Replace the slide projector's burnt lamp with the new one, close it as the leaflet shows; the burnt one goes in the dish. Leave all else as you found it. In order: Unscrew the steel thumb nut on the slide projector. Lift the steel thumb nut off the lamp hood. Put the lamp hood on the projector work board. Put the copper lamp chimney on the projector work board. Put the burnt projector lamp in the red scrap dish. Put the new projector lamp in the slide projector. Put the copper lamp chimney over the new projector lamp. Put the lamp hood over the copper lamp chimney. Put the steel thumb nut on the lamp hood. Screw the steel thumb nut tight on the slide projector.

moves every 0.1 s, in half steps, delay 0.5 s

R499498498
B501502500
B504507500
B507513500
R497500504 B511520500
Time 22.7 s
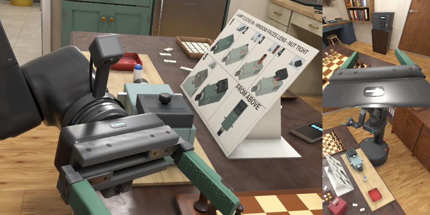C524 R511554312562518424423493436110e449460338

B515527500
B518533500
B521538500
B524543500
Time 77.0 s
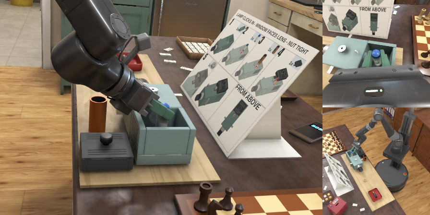C524 R513585430572557540549501413024e434466419

R498514501
R498518501
R498516501
R498516501
hold
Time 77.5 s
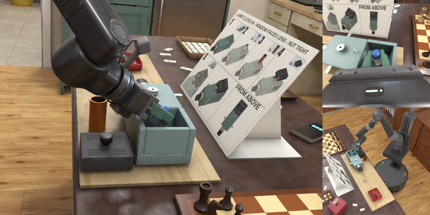C524 R513586430572557540549500413024e435467419

hold
R499510503
R499506503
R498502501
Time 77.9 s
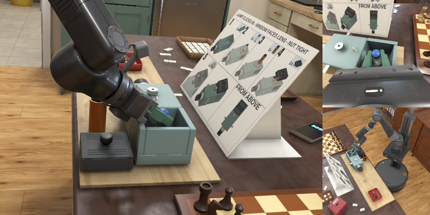C524 R513588430572556541549500413024e436468418

R498498501
hold
hold
R498496501498500501510
R498496501498500501508
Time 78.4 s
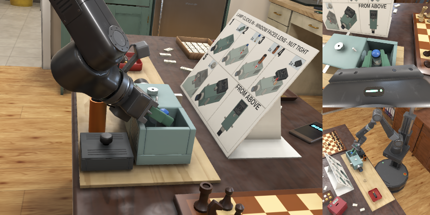C524 R513588430572556541549501413024e436468418

hold
hold
hold
R496500502
R498498501
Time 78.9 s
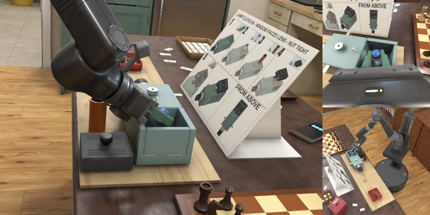C524 R513588430572557540549500413024e436467418

R498476501
R495450503500500500528
R475440509
R454444516
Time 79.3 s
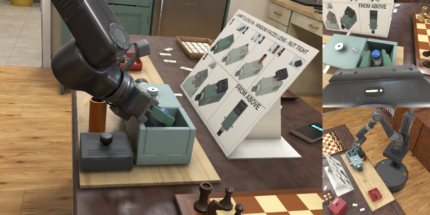C524 R513588430572557540549500413032e436467419

R432468526498500501500
R417494532
R411510533499498503500
R409516534
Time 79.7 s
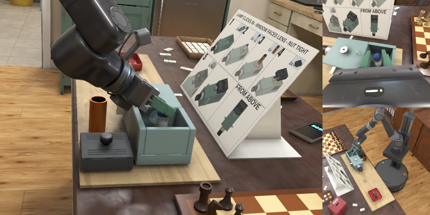C524 R511579431572557540549500413035e429461422

R410522536499498503500
R415526533
R430524527
R447520520
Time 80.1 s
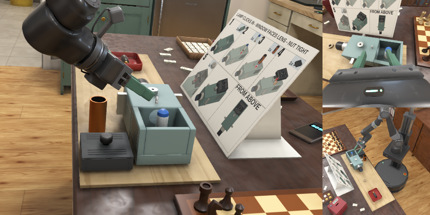C524 R494576437571558540549500413060e418455426

R470512512
hold
R498500501498500501500
hold
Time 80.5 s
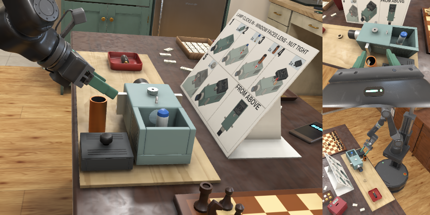C524 R477581444570559540549500413060e416454424

hold
hold
hold
hold
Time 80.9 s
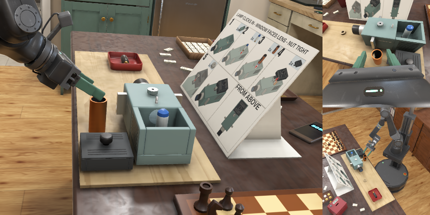C524 R473583445570560540549500413060e417455423

R501500502
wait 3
R502512504
R506524506
R509530509
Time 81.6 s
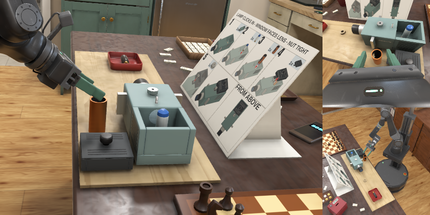C524 R474583446570560539549500413060e417455424

R509530509
R508530507
R507526505
R502514504
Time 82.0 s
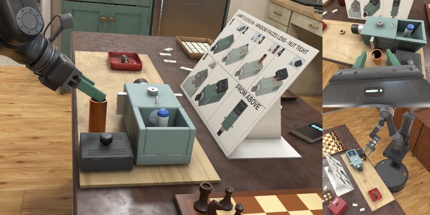C524 R474586446570560539549500413060e421457422

R499504503
hold
R498498501500500500468
hold
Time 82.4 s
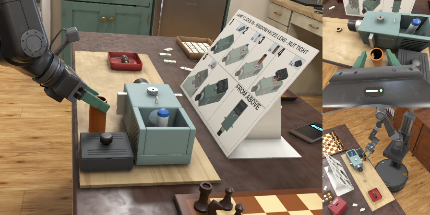C524 R477592447570560539549500413060e430463419

R498500501
hold
hold
hold
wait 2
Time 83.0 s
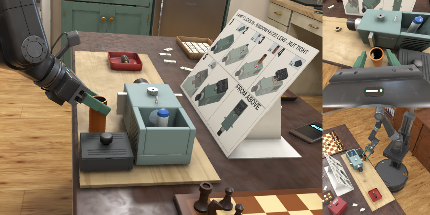C524 R477593448570560540549500413060e431463419

R498472501
R498442501
R498418501500498500500
R502408499
R514406492
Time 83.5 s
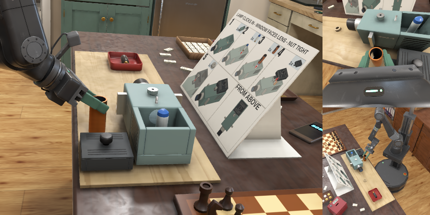C524 R477593448570560539549500413037e431464419

R532414484
R557436475500502500500
R576462467
R586484461
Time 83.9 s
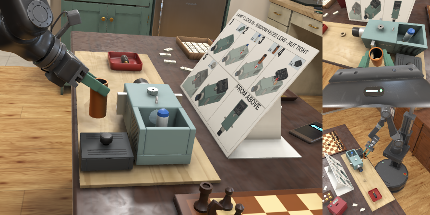C524 R477577447569560540550500414037e411451429

R590494460
R588498461
R582500462499502498500
R560508472
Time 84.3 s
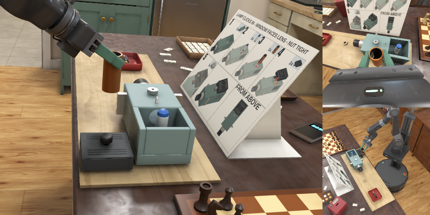C524 R488563442569560540550500413037e401447434

R535514485
R517510493
R505504497
hold
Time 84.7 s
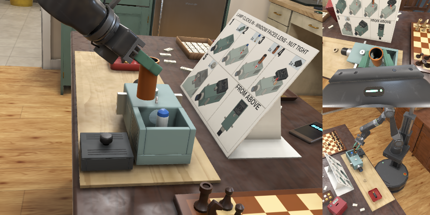C524 R507562433569560540550500413037e413452430

R498498501
hold
hold
R497500499500502500500
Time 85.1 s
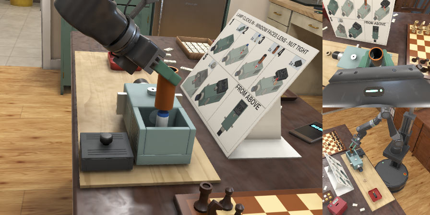C524 R513565430570560539549500413037e418454428

R499504498500504500500
R499512498
R498522501
R498534501
R496546502
R498552501
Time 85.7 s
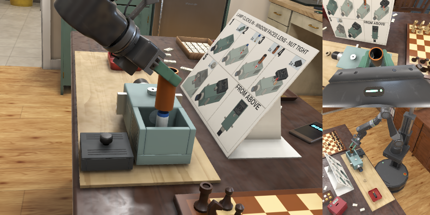C524 R513565430570560538548500412037e419454428

R497550499
R497540499
R496528502
R496524502
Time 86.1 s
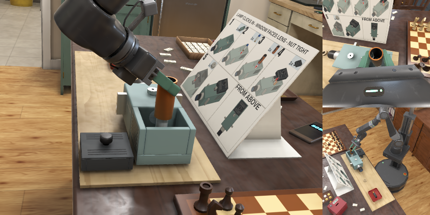C524 R513573430571560538548500412037e424458426

R498522501
R500512500
hold
hold
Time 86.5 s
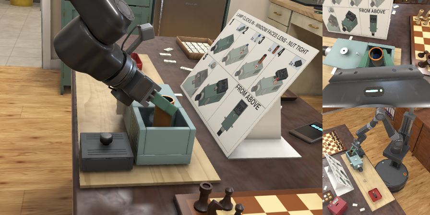C524 R513582430571560538548500412037e431463422

R498500501500500500510
R498500501500500500509
hold
hold
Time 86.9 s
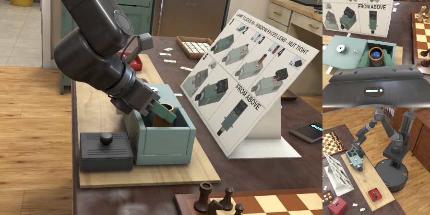C524 R513585430571560538548500412037e433465421

hold
R498498501
R498492501
R498470501
R493450499500500500504
R466450489
R438466475
